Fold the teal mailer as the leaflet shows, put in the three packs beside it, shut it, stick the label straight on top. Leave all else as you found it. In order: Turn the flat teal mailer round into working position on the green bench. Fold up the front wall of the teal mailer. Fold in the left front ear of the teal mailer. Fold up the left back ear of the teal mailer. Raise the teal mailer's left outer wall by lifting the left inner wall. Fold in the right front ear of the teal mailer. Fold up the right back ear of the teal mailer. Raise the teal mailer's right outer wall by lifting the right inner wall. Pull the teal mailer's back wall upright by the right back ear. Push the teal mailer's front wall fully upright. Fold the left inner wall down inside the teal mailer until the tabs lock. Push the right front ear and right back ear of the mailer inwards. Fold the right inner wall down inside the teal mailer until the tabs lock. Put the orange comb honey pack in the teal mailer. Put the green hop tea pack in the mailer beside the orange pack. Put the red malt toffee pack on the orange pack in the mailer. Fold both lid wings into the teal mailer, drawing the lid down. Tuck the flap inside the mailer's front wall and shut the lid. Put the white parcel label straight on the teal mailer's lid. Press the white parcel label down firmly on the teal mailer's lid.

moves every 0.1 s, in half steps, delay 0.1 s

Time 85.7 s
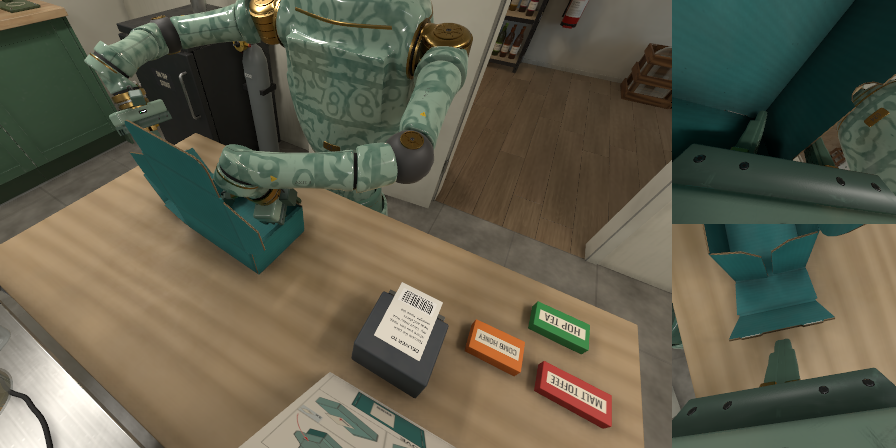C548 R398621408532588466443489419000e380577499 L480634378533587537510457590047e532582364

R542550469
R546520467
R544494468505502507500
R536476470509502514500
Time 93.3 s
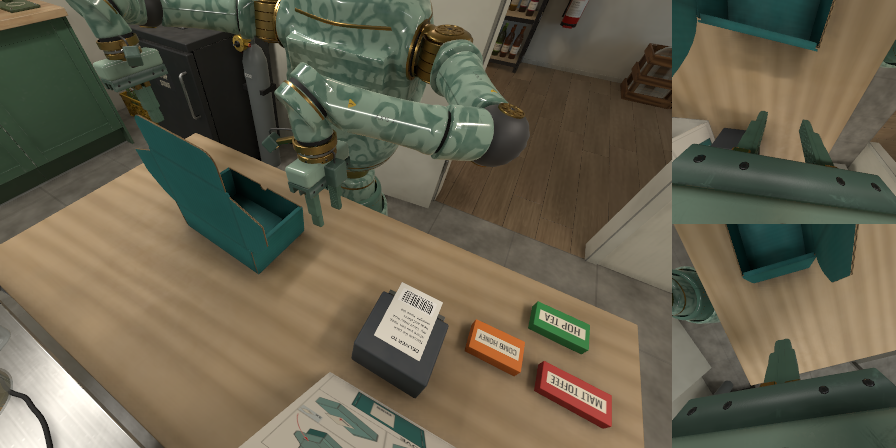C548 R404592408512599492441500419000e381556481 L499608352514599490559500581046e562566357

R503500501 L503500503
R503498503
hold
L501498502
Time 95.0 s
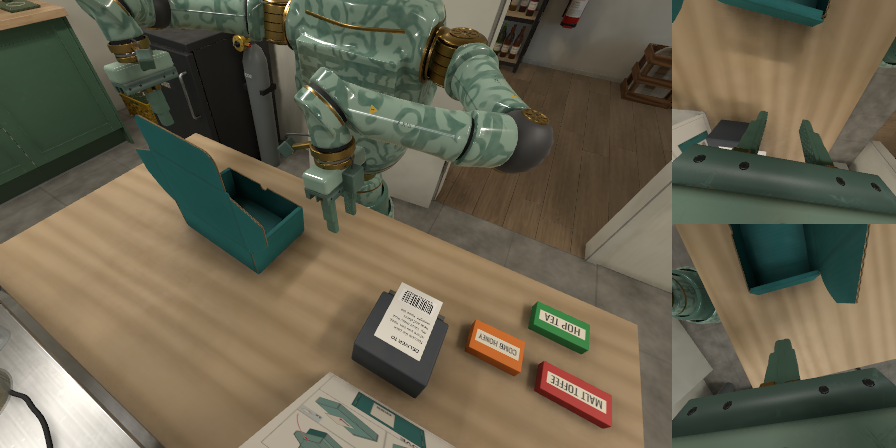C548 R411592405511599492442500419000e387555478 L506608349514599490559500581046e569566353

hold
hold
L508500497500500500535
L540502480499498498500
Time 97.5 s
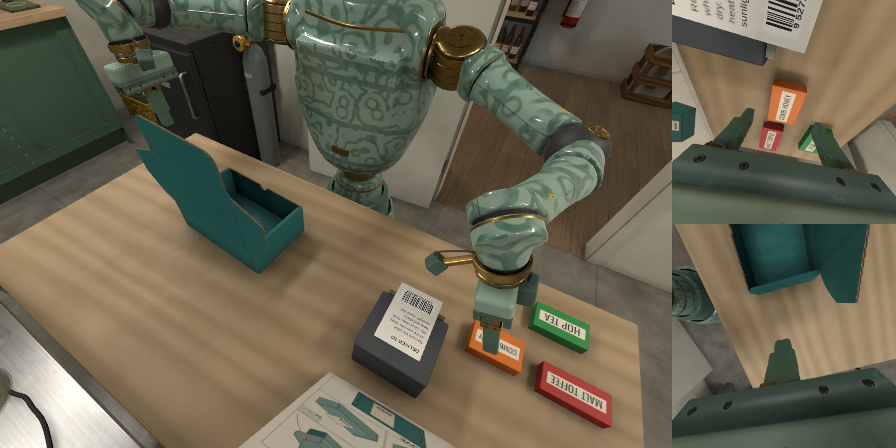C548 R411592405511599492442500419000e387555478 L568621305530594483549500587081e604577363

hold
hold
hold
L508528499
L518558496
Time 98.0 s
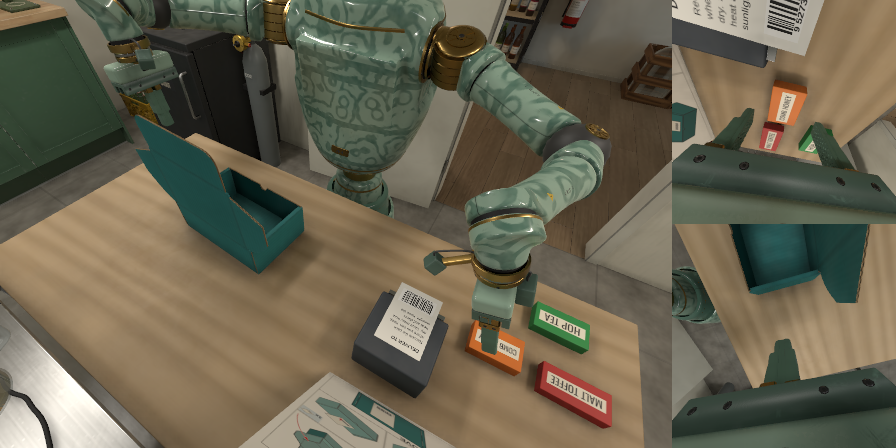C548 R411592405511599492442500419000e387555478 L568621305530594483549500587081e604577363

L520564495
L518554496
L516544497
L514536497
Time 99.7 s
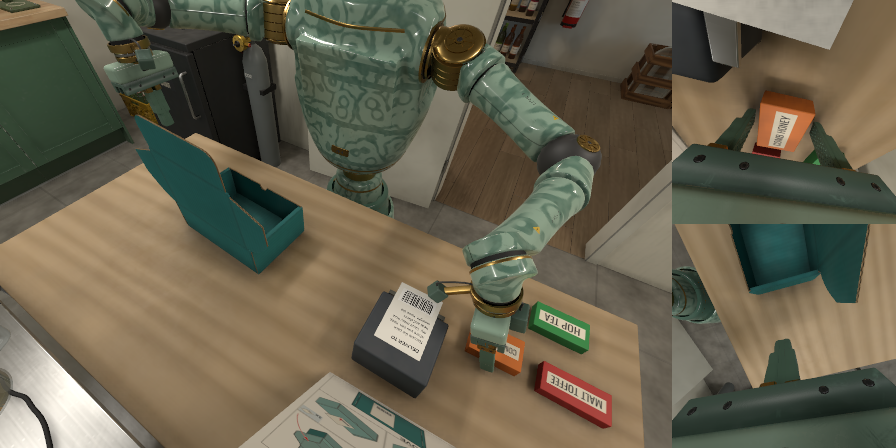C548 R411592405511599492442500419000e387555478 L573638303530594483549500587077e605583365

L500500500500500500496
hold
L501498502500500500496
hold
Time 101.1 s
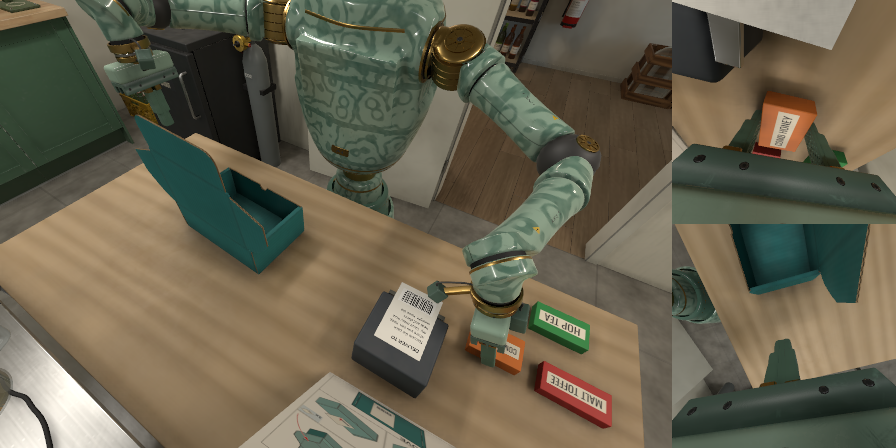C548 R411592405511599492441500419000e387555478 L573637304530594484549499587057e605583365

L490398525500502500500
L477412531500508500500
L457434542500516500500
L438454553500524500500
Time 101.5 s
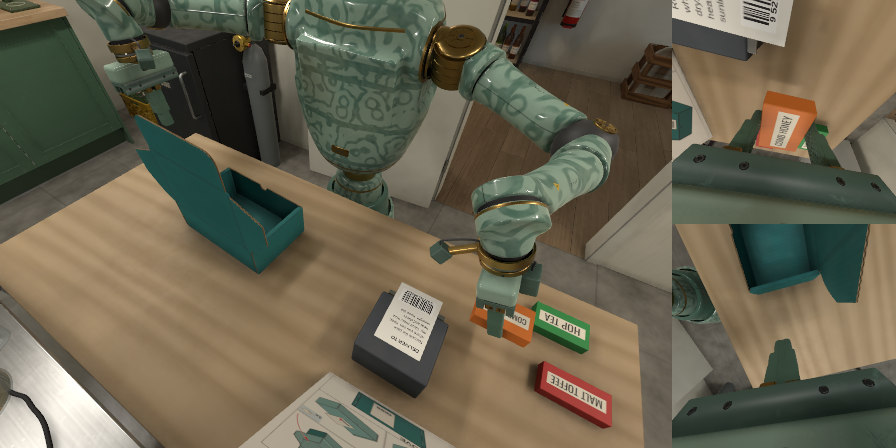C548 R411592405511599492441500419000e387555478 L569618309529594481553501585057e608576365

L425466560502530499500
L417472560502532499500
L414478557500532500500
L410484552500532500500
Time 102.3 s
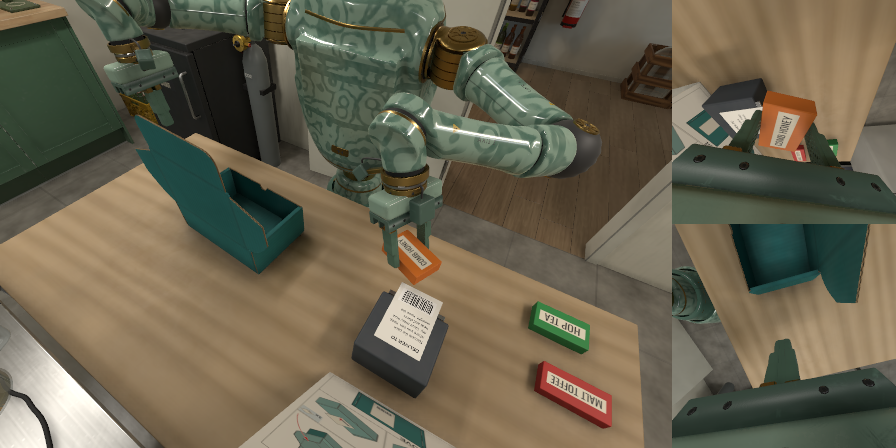C548 R411592405511599492442500419000e387555478 L532610332518594470585500552057e594572358

L402498540501530502500
L404496540500532500500
L404496540500532500500e422494489
L404496542501532502500e421492493
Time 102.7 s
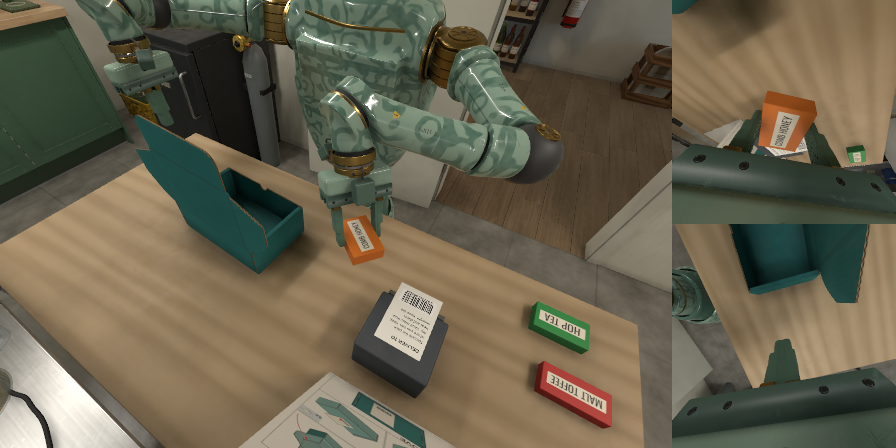C548 R411592405511599492442500419000e387555478 L510609340511594467595499530057e577572354

L407496543501530502500
L408496547501530502500
L409498548498532501500
L410498552498532501500
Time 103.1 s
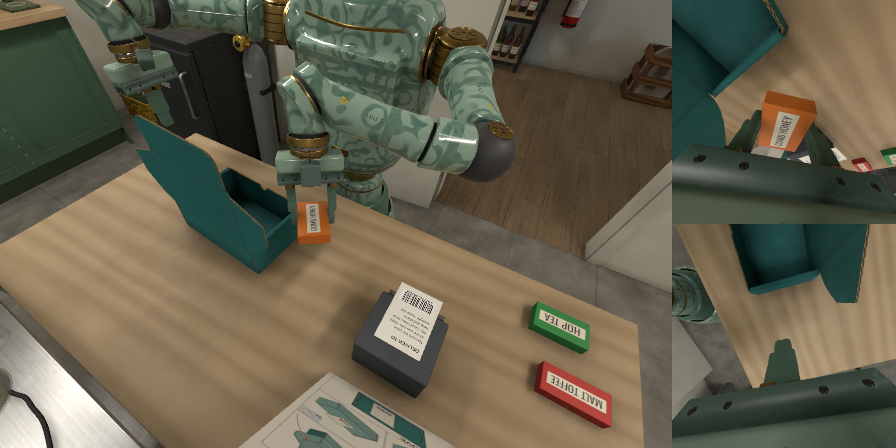C548 R411592405511599492442500419000e387555478 L490609350503594466600500507057e559571353

L413498553501532502500e421522521
L413498555501532502500e422526525
L413498555499530503500e422524531
L411500556501530502500
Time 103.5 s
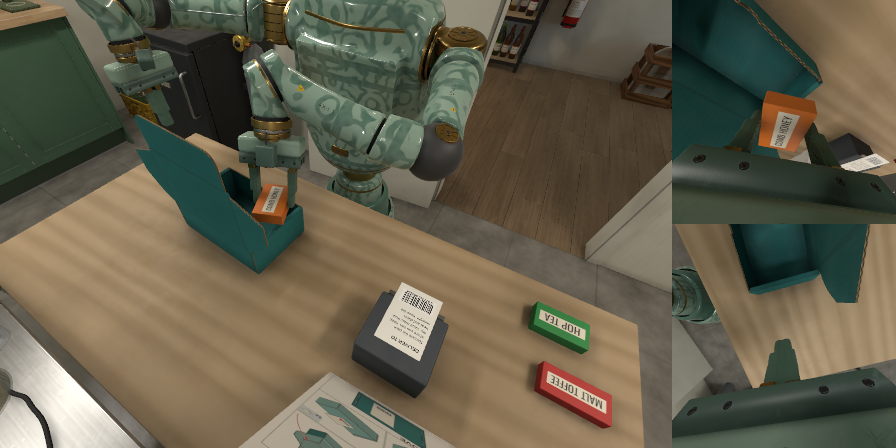C548 R411592405511599492442500419000e387555478 L470609362495594466599499483057e541575358

L411498556501532502500e426514538
L416502552499532503500e433510540
L427520540499530503500e446526540
L438542528501530502500e461554541
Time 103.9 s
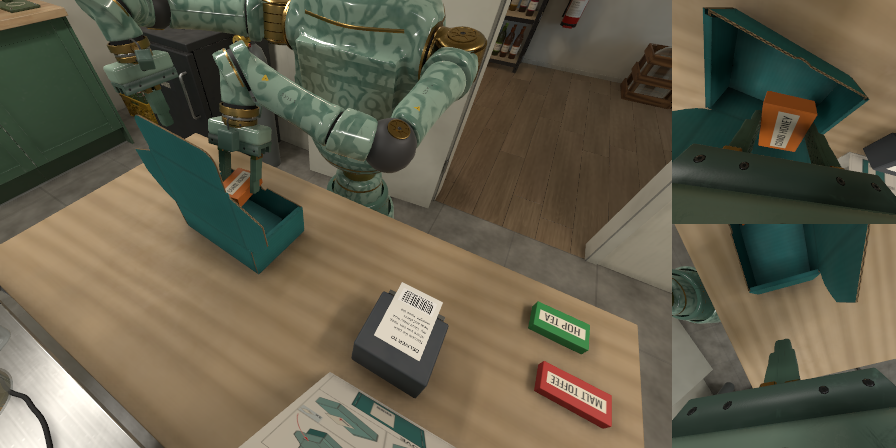C548 R411592405511599492442500419000e387555478 L451610373487594468592500460057e524577366

L455566509501530502500
L470586498499526503500
L485590494499516503500
L497582497
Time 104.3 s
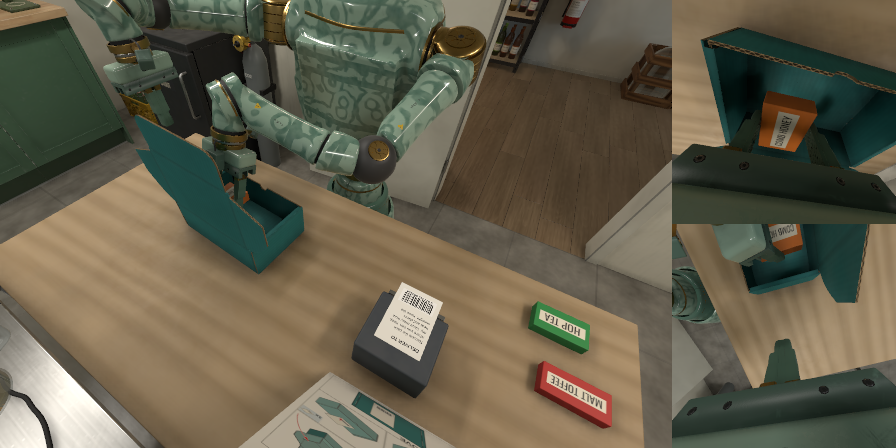C548 R411592405511599492442500419000e387555478 L442625375481594472582500443057e519591374

L501562497
L503542497
L504520499
hold
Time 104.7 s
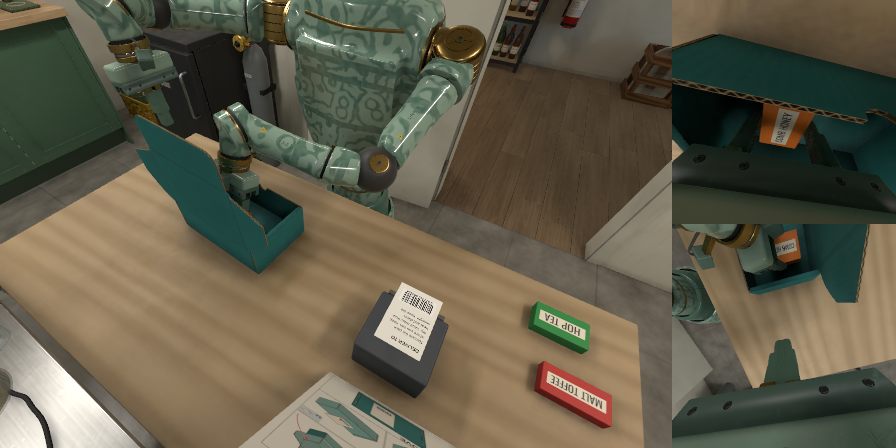C548 R411592405511599492442500419000e387555478 L441636375480594472581500442058e521599377

hold
L500500500500500500500
hold
hold
hold
L500498500
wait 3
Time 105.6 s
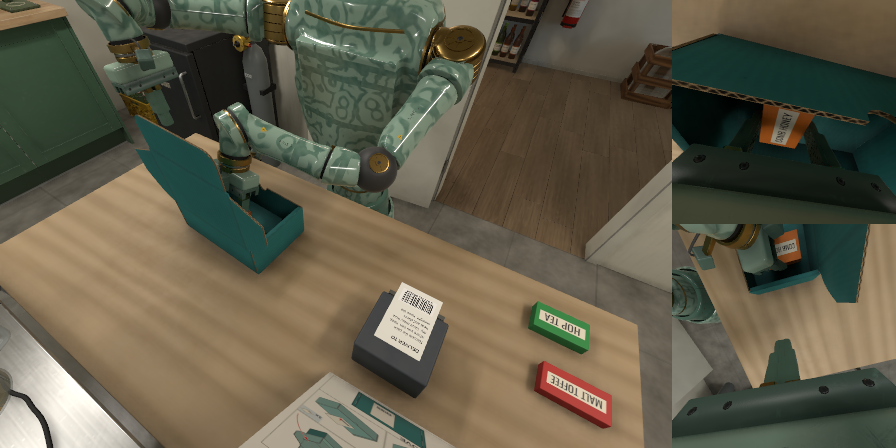C548 R411592405512599492442500419000e387556478 L441636375480594472581500442057e521599377

L503498501500500500512
hold
hold
L500484500
L502460499502500499500
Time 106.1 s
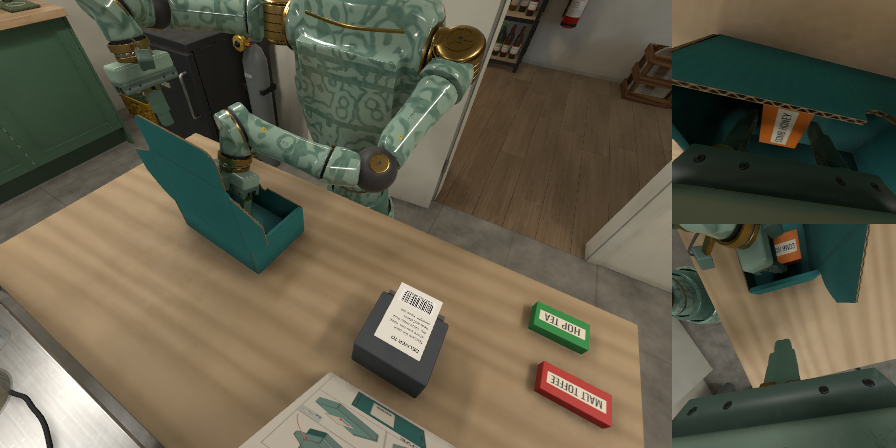C548 R411592405511599492442500419000e387555478 L441636375480594472581500442069e521599377

L508436504502496499500
L515420506500488500500
L523416505499482498500
L534422499499478498500
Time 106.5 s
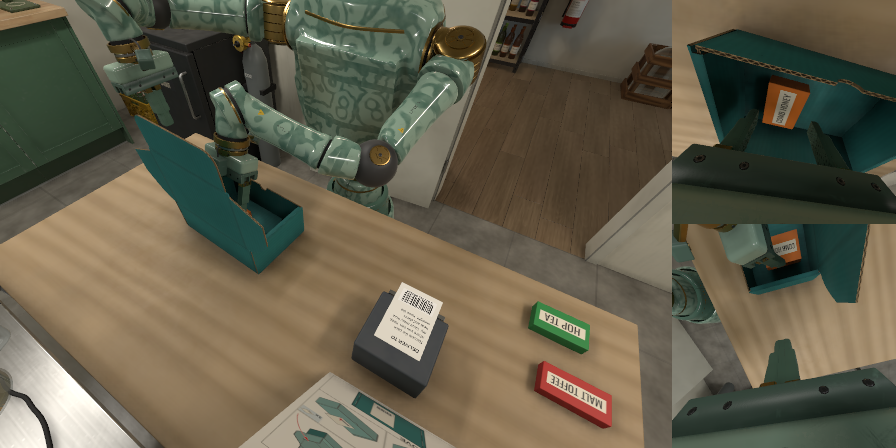C548 R411592405512599492442500419000e387555478 L442624375481594471584501445069e520592374

L550442485500474500500
L570466469502472499500
L582484457501474497500
L589496450501474497500
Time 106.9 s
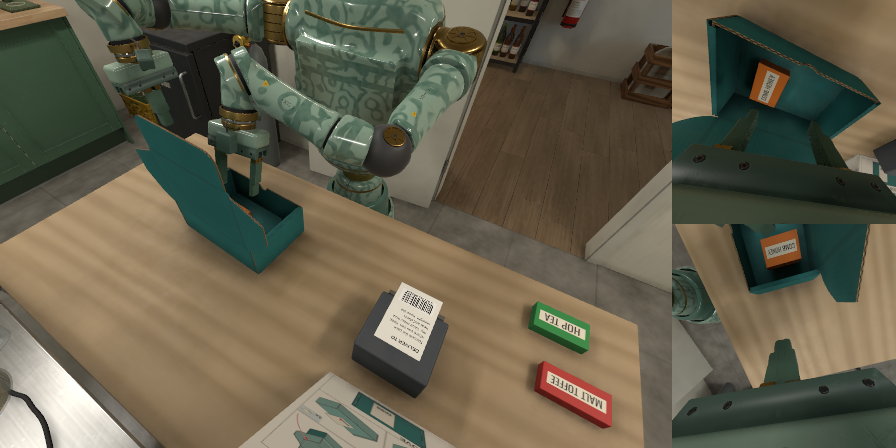C548 R411592405512599492442500419000e387556478 L453611372486594468592501461069e525580366

L591500450500474500500e578488462
L592502449499474498500e582492467
L592502449501472497500e581486472
L592500449502472499500e583486476
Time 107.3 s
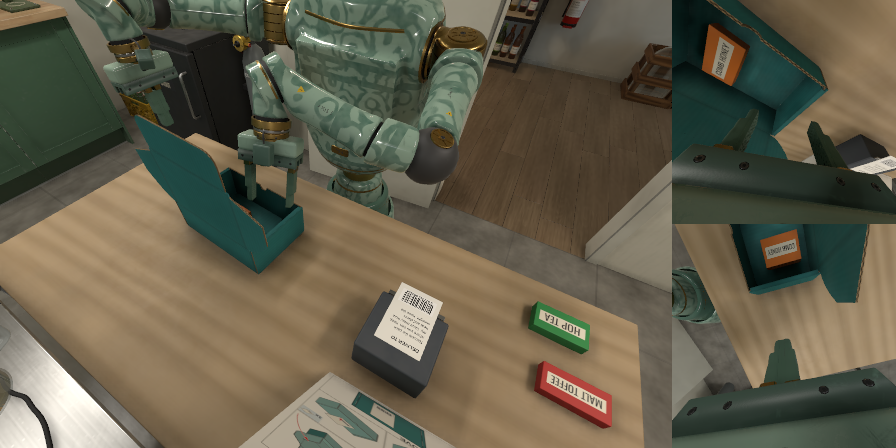C548 R411592405512599492441500419000e387555478 L472610361492594466598501479069e542577358

L592500449502474499500e585488481
L592502449501474497500e585490488
L593500451499474498500e583490495
L594500455499474498500e587492500
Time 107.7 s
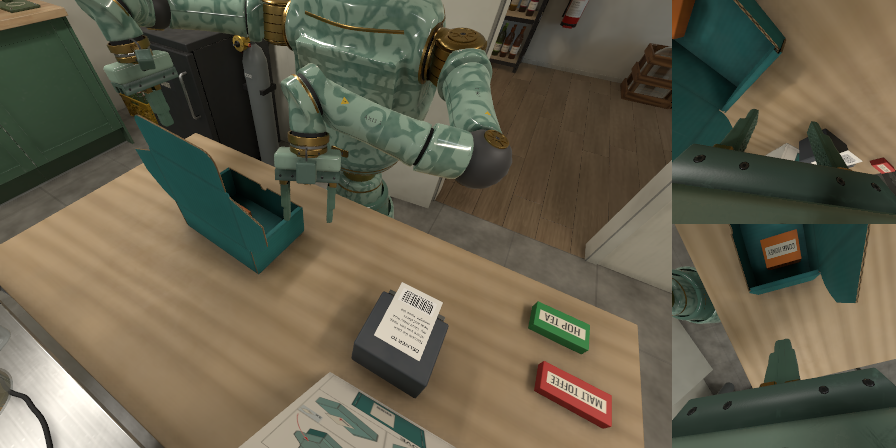C548 R411592405512599492442500419000e387556478 L492610350499594466600501499069e561574353

L593502457500474500500e582494505
L594502455500474500500e582496510
L594500455499474498500e579496513
L593500457501474497500
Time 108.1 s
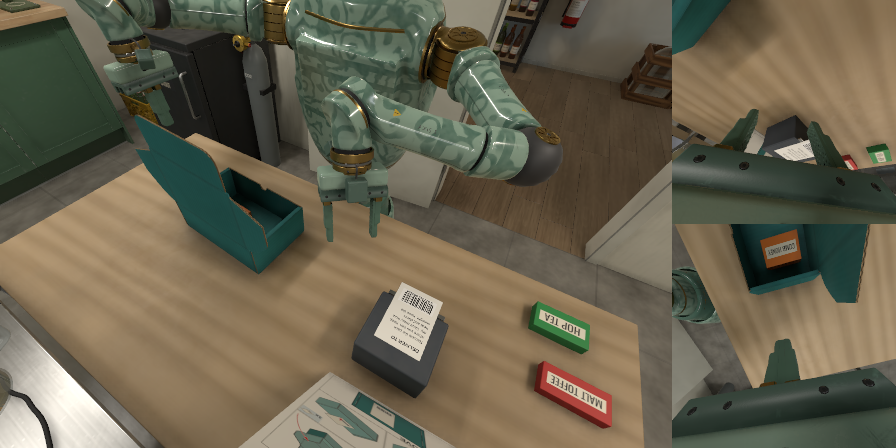C548 R411592405512599492441500419000e387555478 L513611340506594466598501519069e580573354

L594500459502474499500
L594500459500474500500
L594500459497474499500
L593502457499474498500
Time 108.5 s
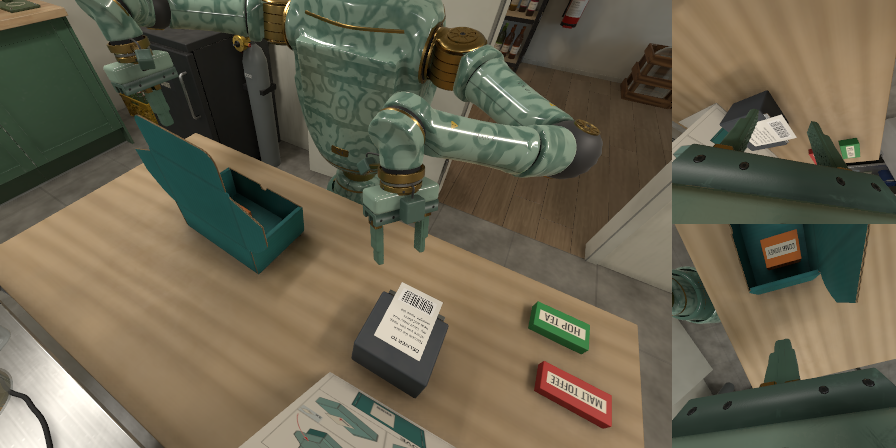C548 R411592405512599492442500419000e387556478 L533611331512594469593500538069e596572359

L594504459500474500500
L596504465500474500500
L598508472499474498500
L598512477499474498500
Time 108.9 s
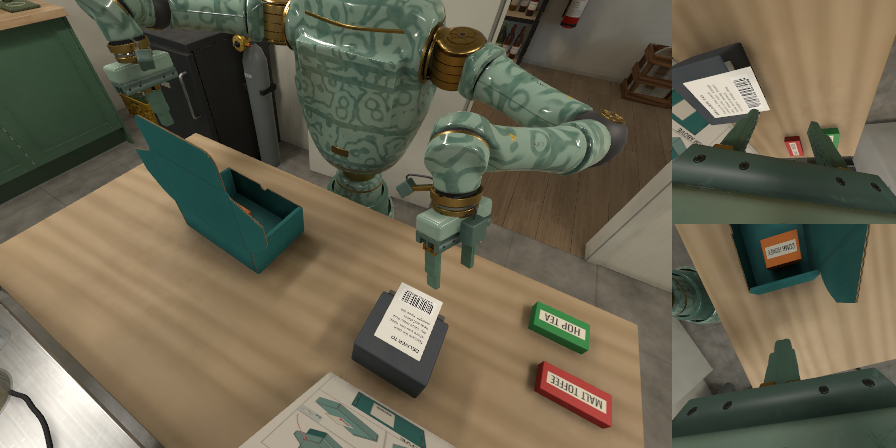C548 R411592405512599492442500419000e387556478 L554612322519594472583500555069e609571365

L598516483500476500500
L599518487500476500500
L600518489500474500500
L600518489500474500500
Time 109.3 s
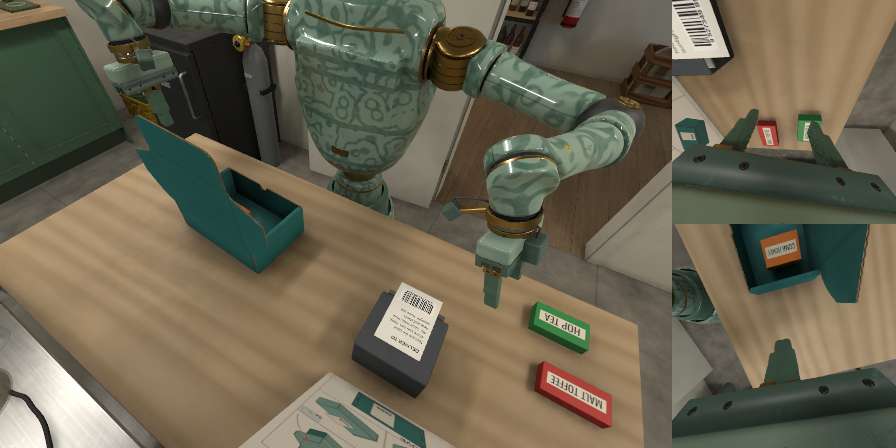C548 R411592405512599492442500419000e387556478 L576615318524594476571500570069e620569374

L600520489500474500500
L600520489499474498500
L573514492499482498500
L531504498
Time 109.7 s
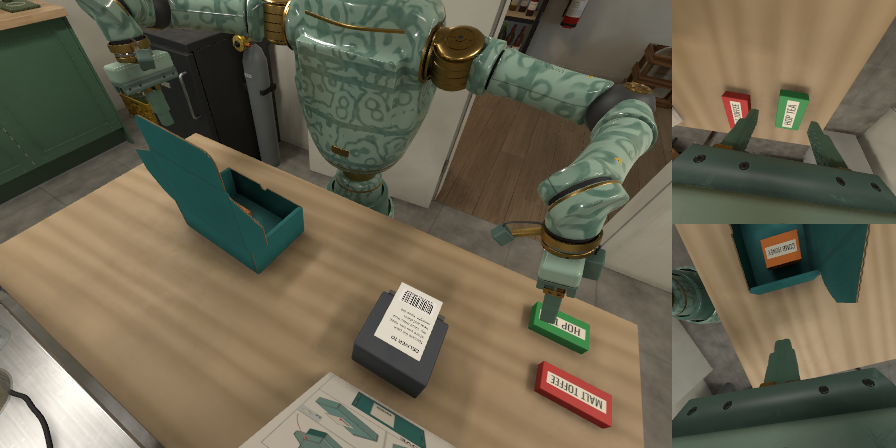C548 R411592405512599492442500419000e387556478 L598620315528594481556500583069e627567381

L504498501498498501500
hold
L500500500500500500508
L506518500
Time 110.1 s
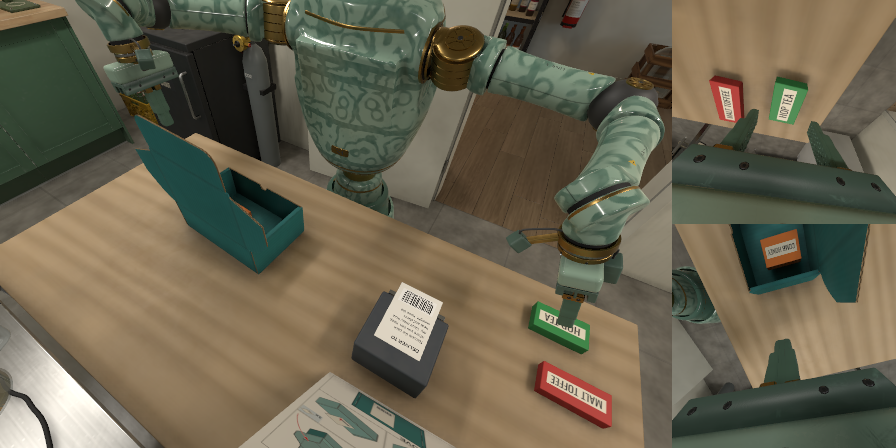C548 R411592405512599492441500419000e387556478 L602620315529594482553500585069e628566383

L515546501
L521560499500498500500
L520558497
L516550497
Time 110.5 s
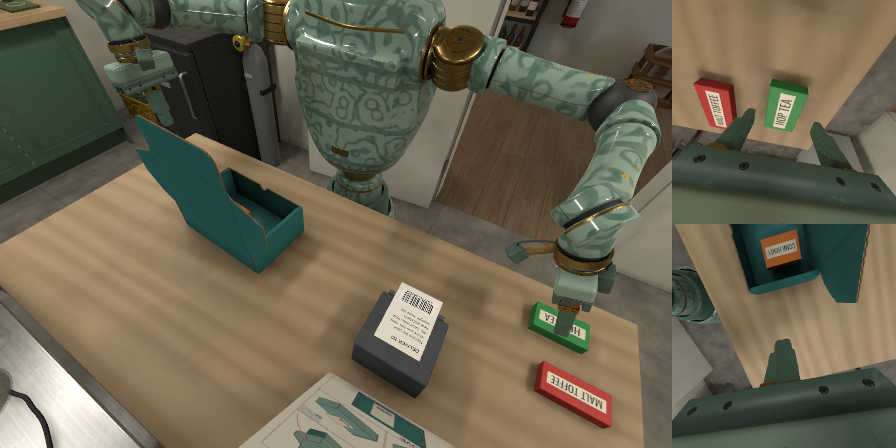C548 R411592405511599492442500419000e387556478 L605629314529594482552500585077e629567383

L513542495
L508526497
L504510499
hold
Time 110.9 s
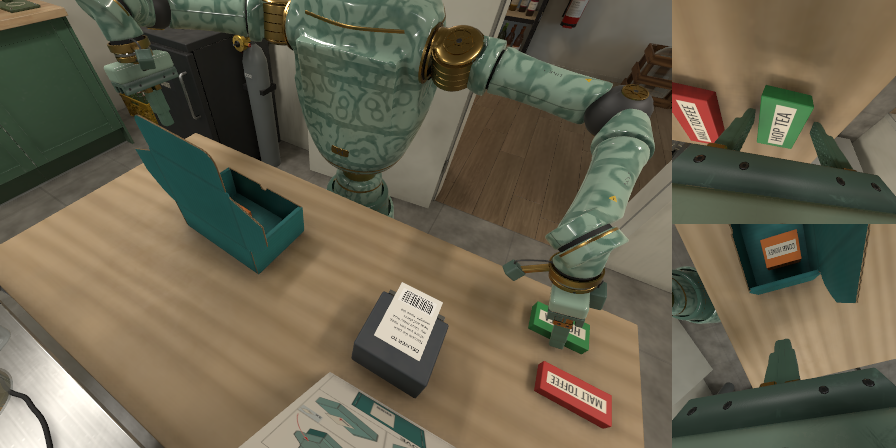C548 R411592405511599492442500419000e387556478 L608638313529594482552500585077e628568382

hold
L500498500500500500496
hold
L501498502500500500496
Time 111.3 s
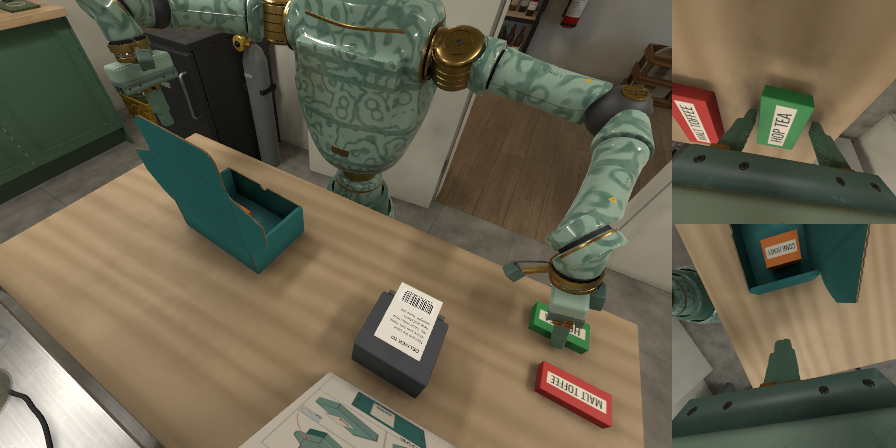C548 R411592405511599492442500419000e387556478 L608638313529594482552500585073e628569382

hold
L500498500500500500496
L500500500
L498500501500500500496
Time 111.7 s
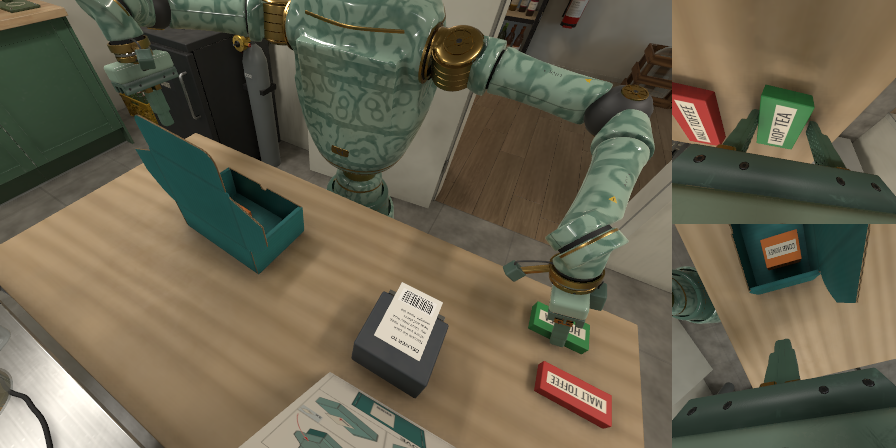C548 R411592405511599492442500419000e387556478 L608638313529594482552500585066e628568382

hold
L501498502500500500496
hold
L500498500500500500496
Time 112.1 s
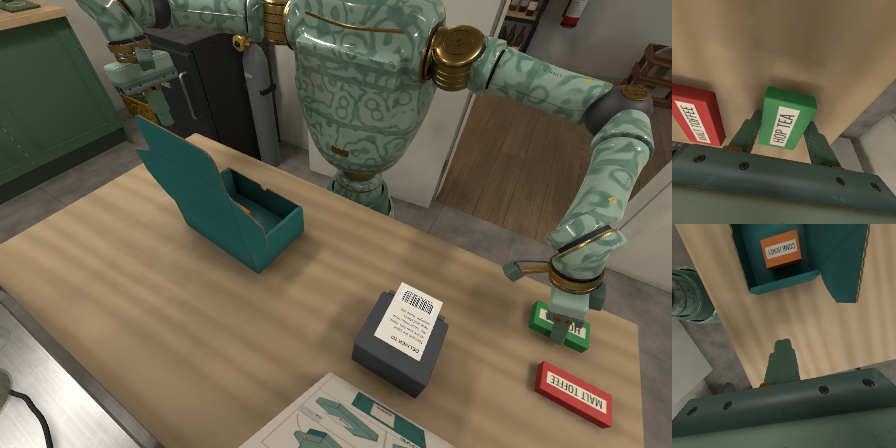C548 R411592405511599492442500419000e387556478 L608638313529594482552500585058e628569382

L500500500
L500500500500500500496
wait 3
L501500502500500500506
hold
L496474506
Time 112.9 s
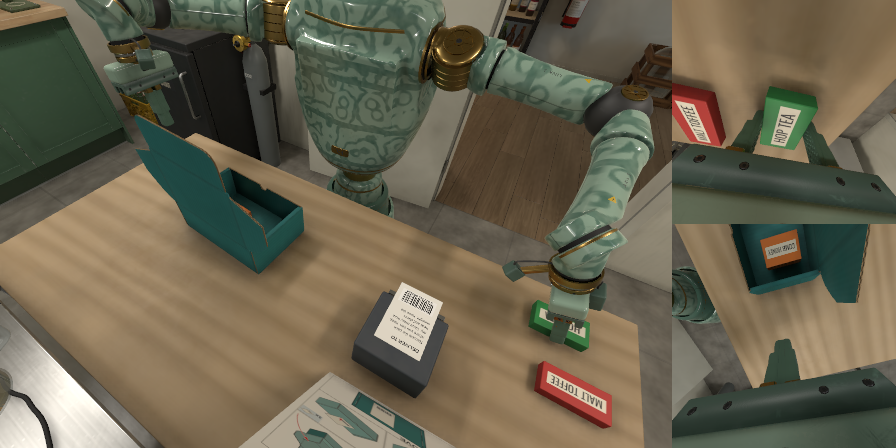C548 R411592405511599492442500419000e387556478 L608638313529594482552500585054e628569382

L487432513
L468418517500506500500
L443434520500514500500
L421452517500522500500
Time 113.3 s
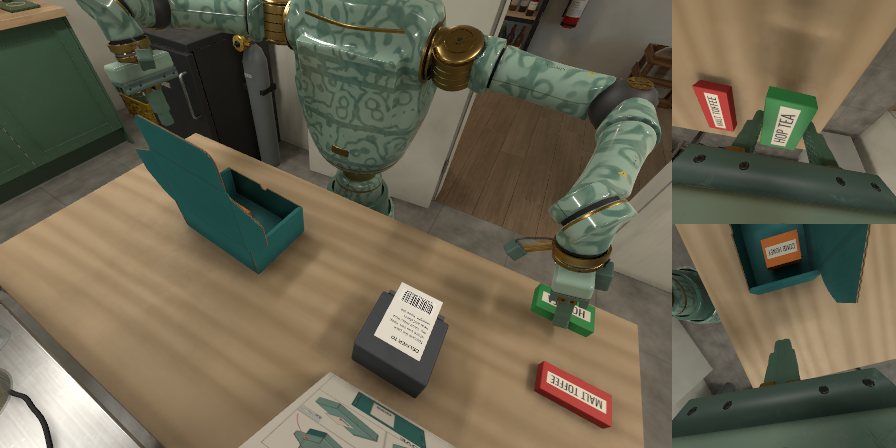C548 R411592405511599492442500419000e387555478 L603625316529594481555500584054e629566384

L406466516500528500500
L400472516500528500500
L398474516500528500500
L398472516500530500500
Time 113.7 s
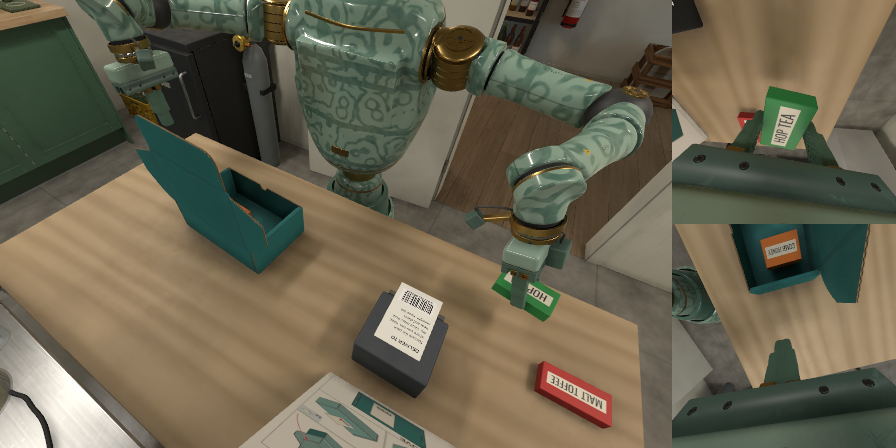C548 R411592405511599492442500419000e387556478 L582618319525594475571500571054e625568379

L400474518500530500500e456506458
L400474518501530502500e452508459
L399474520501530502500e445510458
L400480524500528500500e441510459
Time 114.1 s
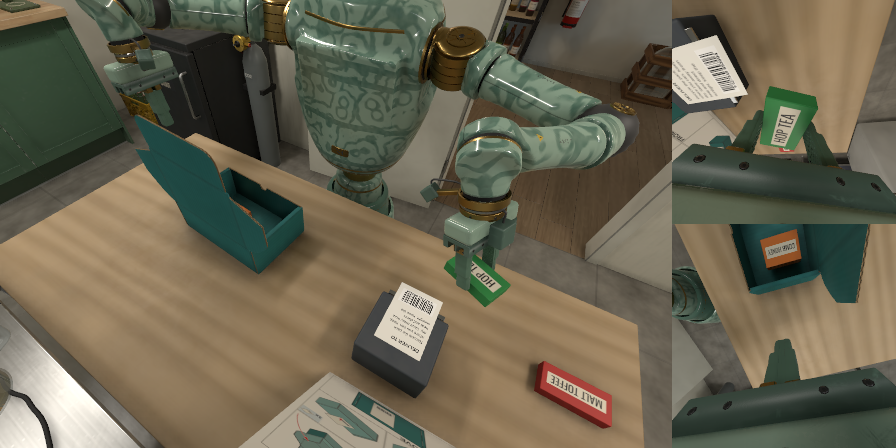C548 R411591405511599492442500419000e387555478 L560612323518594471585500553054e616571370

L403486525500528500500e440506461
L403490531500530500500
L403494538500530500500
L404496540501528502500
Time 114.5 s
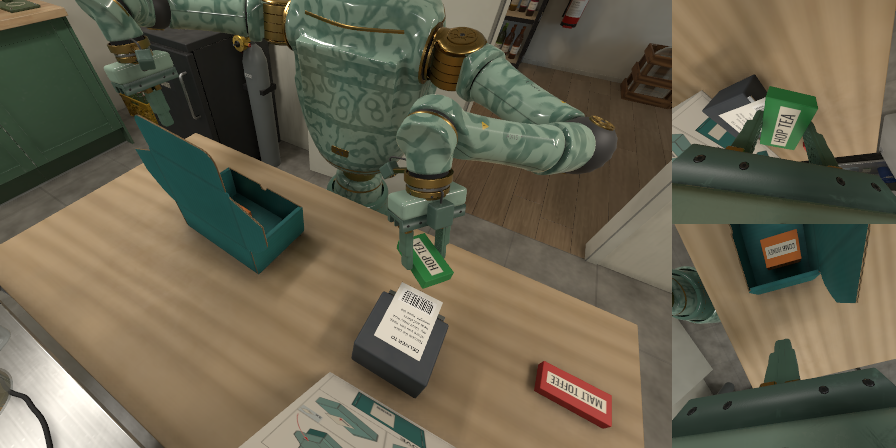C548 R411592405511599492442500419000e387556478 L538610329512594467595500533054e602572361

L404496540501528502500
L402498540500530500500
L402496540500530500500
L404498540501530502500
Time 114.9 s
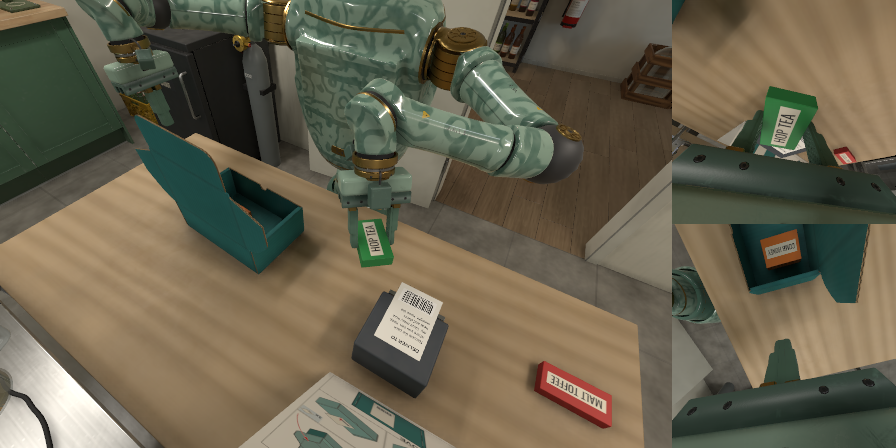C548 R411592405511599492442500419000e387556478 L516609338504594466599499511054e586573355

L404498540501530502500e419514492
L404496542501530502500e414516496
L406496545499528503500e416514502
L408498547498528501500e415512506
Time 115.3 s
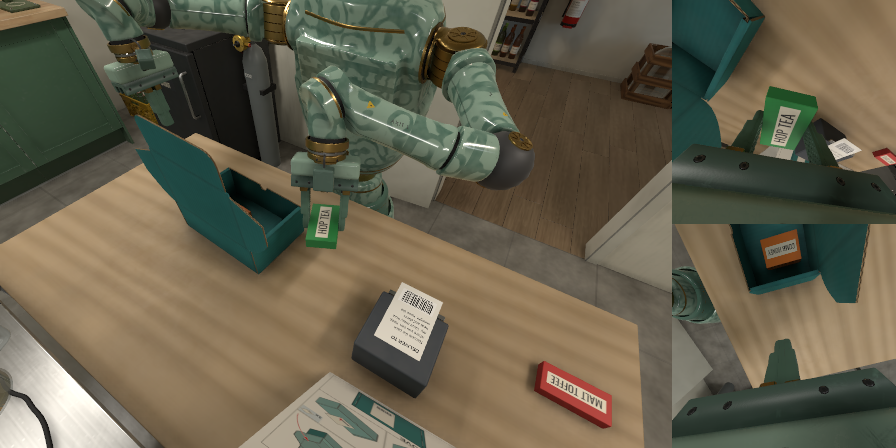C548 R411592405511599492442500419000e387555478 L495609347496594466599500488054e567575353

L409498550500530500500e417514512
L410500552501530502500
L409500550501530502500
L418512543501528502500
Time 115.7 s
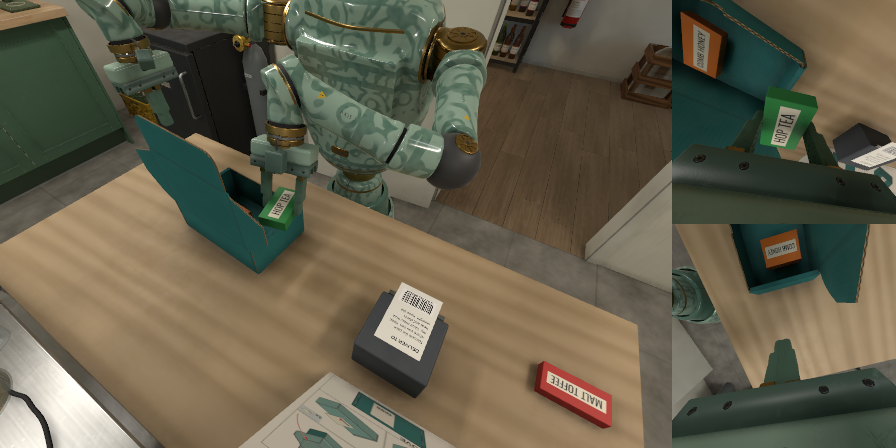C548 R411592405511599492442500419000e387555478 L474609358489594468594500467054e548578356

L429530533499528503500
L447556518499528503500e464578536
L463580502501528502500e486594539
L479592495501520502500
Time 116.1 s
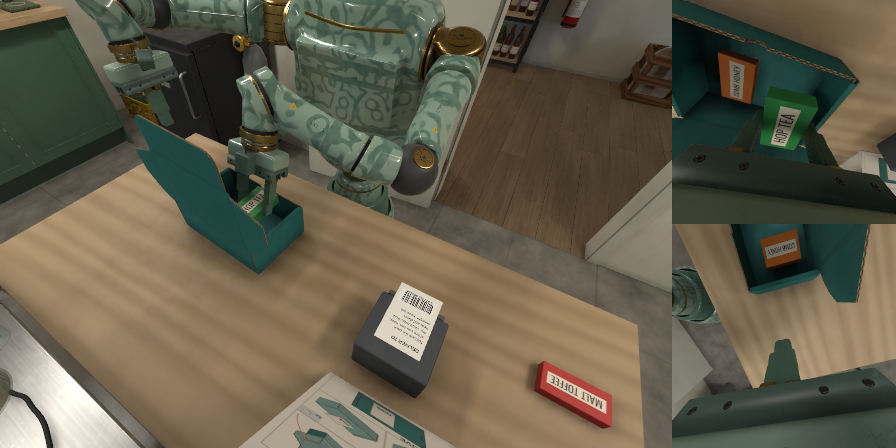C548 R411592405511599492442500419000e387556478 L460618364482594471585500447054e536587363

L494590494
L501572497
L502550499498500501500
L502526499
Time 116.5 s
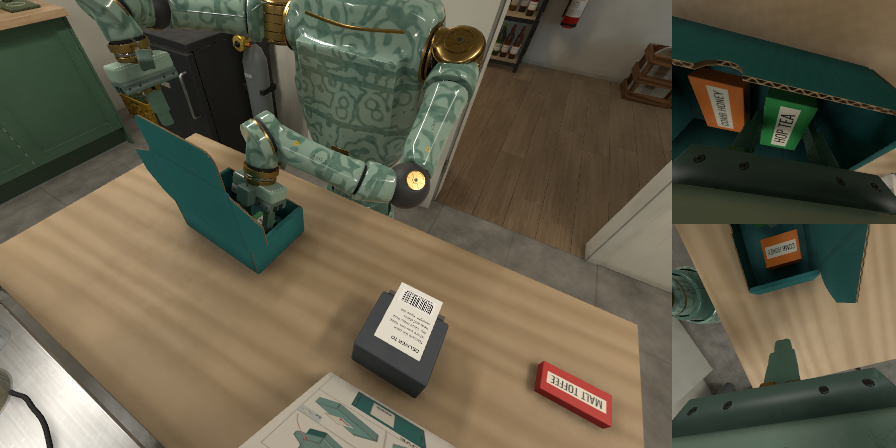C548 R411592405511599492442500419000e387556478 L458635363480594473581500442054e537602369

hold
L502502499
L503500501
L503500501500500500512
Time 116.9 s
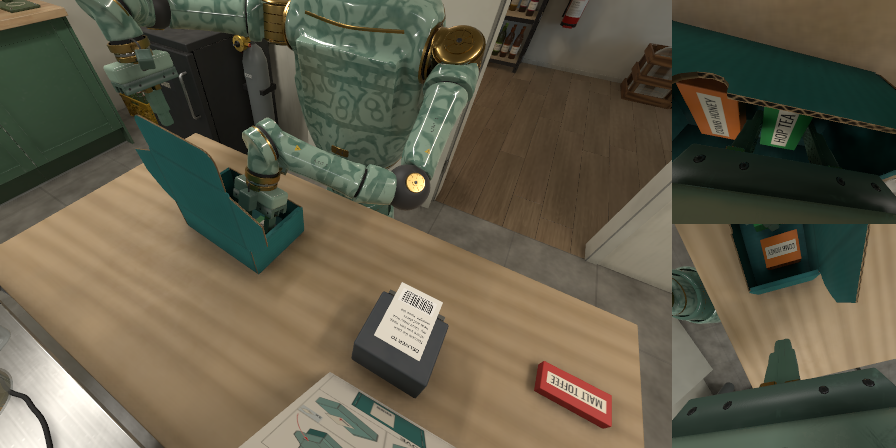C548 R411592405511599492441500419000e387556478 L458638363480594472581500442054e538604370

hold
hold
L503480501
L503452501
